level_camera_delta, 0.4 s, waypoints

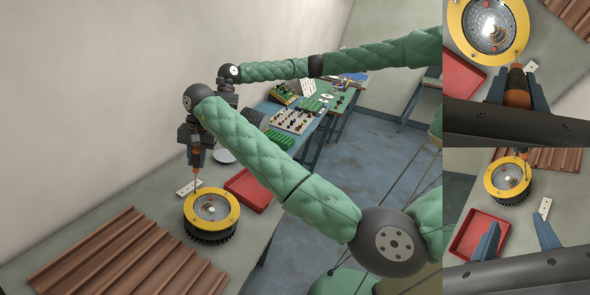R 32 392 792, -10 71 -70, -99 0 13, 50. L -39 438 593, 0 100 0, -97 0 22, 27. Base. Camera 658, 5 53 84, 100 -9 0

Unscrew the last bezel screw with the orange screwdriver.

R500500500 L501502500500404500473 B500500500
